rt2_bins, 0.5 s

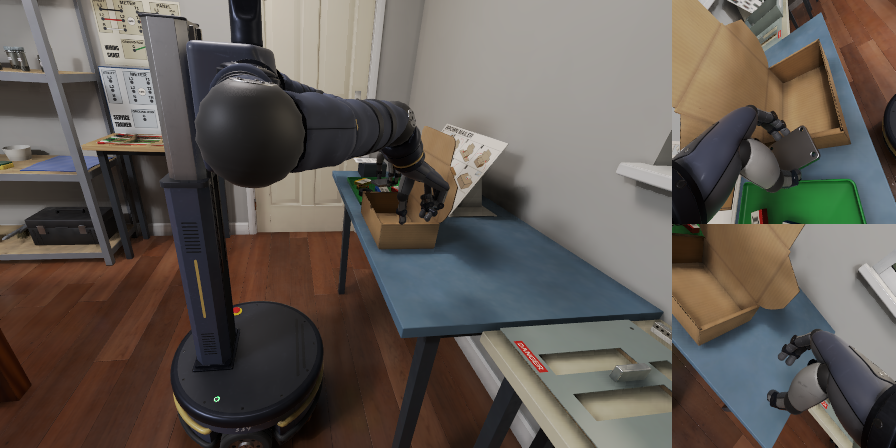R 411 -270 915, 0 0 -100, 94 34 0, 46, tips 15 16 124, 23 78 125, 7 78 125, -10 40 66, -21 39 60. L 474 158 855, 0 0 -100, -35 94 0, 51, tips 15 -12 124, 24 -78 125, 6 -78 125, -10 -42 56, -22 -41 51. Base. Camera 148 -846 1182, 14 89 -44, 99 -13 6

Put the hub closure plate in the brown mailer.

0 128 128 128 128 128 128 132 128 128 128 128 128 128 128 128 128 128 128 128 128 128 128 123 45 116 128 128 63 159 128 128 128 128 128 128 128 128 128 128 128 128 128 128 128 128 128 128
